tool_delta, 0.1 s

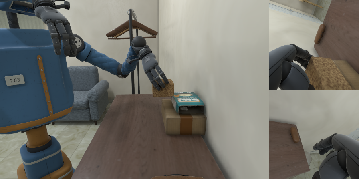R -228 22 547, 0 100 0, 66 0 -75, 96, tips 17 -13 122, 29 106 124, 6 107 125, -18 107 121. L 103 187 720, 55 83 -6, 9 1 100, 85, tips 16 10 122, 28 -92 126, 6 -91 125, -16 -86 121. Camera 387, -1 28 96, 100 4 0

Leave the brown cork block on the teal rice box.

R500500500 L468501510500500500485t498485502i502512501m500517497r498501500
